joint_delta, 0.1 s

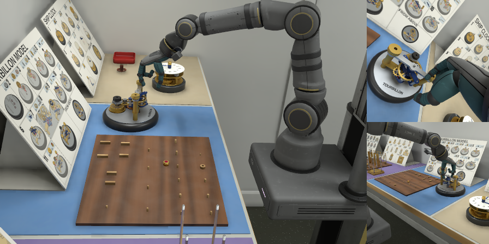R joints 36 6 14 102 1 35 -4, 501 -158 963, 0 0 -100, 95 -32 0, 23, tips 13 13 104, 13 61 105, 5 37 62. Torso joints 434. Base. Camera 509 1034 1477, -9 -88 -47, -100 7 6

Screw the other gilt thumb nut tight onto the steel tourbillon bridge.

R511538517456480508512502t500499500i500505500m500500500 B500500500
